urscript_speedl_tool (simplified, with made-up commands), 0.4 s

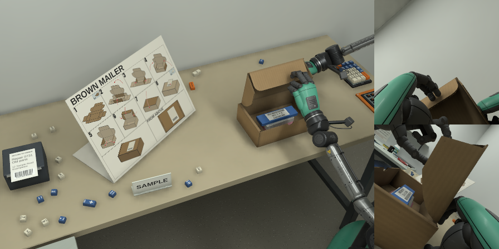R 353 1038 1220, -54 82 -21, -76 -58 -29, 44, tips 15 17 124, 23 76 125, 7 77 125, -10 40 66, -21 39 60. L 354 918 1116, -31 30 90, 12 95 -27, 37, tips 15 -23 124, 23 -74 122, 6 -74 125, -10 -41 63, -22 -40 55. Base. Camera 1089, 0 70 71, 100 0 0

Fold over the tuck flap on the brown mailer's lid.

right: speedl(in_tool([0.001, 0.000, 0.000, 0.00, 0.00, 0.00]), a=5)
right: rq_move(136)
right: set_thumb([0.000, 0.000, 0.000])
right: set_index([0.000, 0.000, 0.000])
right: set_middle([0.000, 0.000, 0.000])
right: set_ring([0.000, 0.000, 0.000])
right: set_little([0.000, 0.000, 0.000])
left: speedl(in_tool([0.001, 0.001, 0.000, -0.02, 0.00, -0.01]), a=5)
left: rq_move(189)
left: set_thumb([0.000, -0.003, 0.000])
left: set_index([0.001, 0.015, 0.007])
left: set_middle([0.001, 0.013, 0.001])
left: set_ring([0.000, 0.000, 0.003])
left: set_little([0.001, 0.001, 0.007])
set_base([0.000, 0.000, 0.000])
